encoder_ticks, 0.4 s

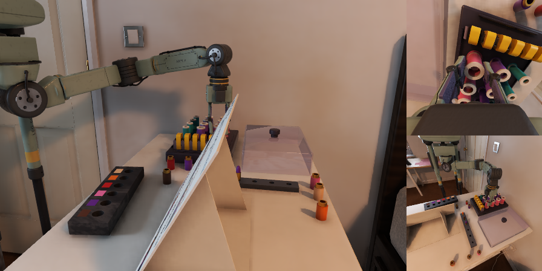R joints -59 99 83 74 -97 -99 60, 790 219 102, 0 0 -100, -97 -24 0, 36. Torso joints 590. Base. Camera 925 -797 377, -18 94 -28, 98 18 -1
1379,3171,2994,2891,946,921,2730,36,590,0,0,2048

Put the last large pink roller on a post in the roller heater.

1377,3164,2996,2896,952,925,2728,48,590,0,0,2048
